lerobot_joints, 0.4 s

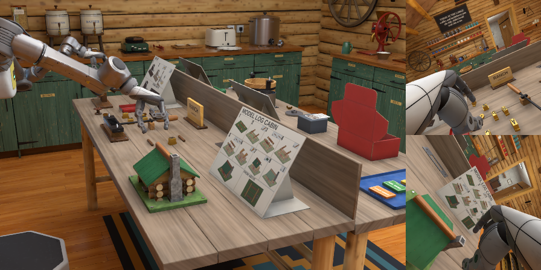R joints 58 107 -85 107 47 -32 41, 558 -688 271, 4 -40 -91, 100 1 4, 38, tips 12 13 134, 16 88 135, 7 47 80, -11 44 72. L joints 9 50 -2 134 36 -70 45, 582 348 274, 33 -24 -91, -94 -5 -33, 20, tips 14 -25 134, 17 -76 135, 7 -47 80, -11 -44 71. Torso joints 781. Base. Camera 168 -2076 729, 36 88 -32, 93 -38 0
{"right_j1.pos": 57.7, "right_j2.pos": 107.3, "right_j3.pos": -84.9, "right_j4.pos": 107.1, "right_j5.pos": 47.3, "right_j6.pos": -32.0, "right_j7.pos": 41.4, "right_grip.pos": 37, "right_thumb_x.pos": 12.5, "right_thumb_y.pos": 13.2, "right_thumb_z.pos": 133.6, "right_index_x.pos": 15.7, "right_index_y.pos": 88.3, "right_index_z.pos": 135.1, "right_middle_x.pos": 7.1, "right_middle_y.pos": 47.5, "right_middle_z.pos": 80.2, "right_ring_x.pos": -10.7, "right_ring_y.pos": 43.8, "right_ring_z.pos": 71.6, "left_j1.pos": 8.7, "left_j2.pos": 50.2, "left_j3.pos": -1.5, "left_j4.pos": 134.2, "left_j5.pos": 35.9, "left_j6.pos": -70.5, "left_j7.pos": 44.9, "left_grip.pos": 20, "left_thumb_x.pos": 14.4, "left_thumb_y.pos": -24.9, "left_thumb_z.pos": 133.7, "left_index_x.pos": 16.7, "left_index_y.pos": -75.9, "left_index_z.pos": 135.1, "left_middle_x.pos": 7.0, "left_middle_y.pos": -46.9, "left_middle_z.pos": 79.7, "left_ring_x.pos": -10.6, "left_ring_y.pos": -43.9, "left_ring_z.pos": 71.5, "t1.pos": 780.8, "forward.pos": 0.0, "left.pos": 0.0, "turn_left.pos": 0.0}

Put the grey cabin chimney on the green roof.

{"done": true}
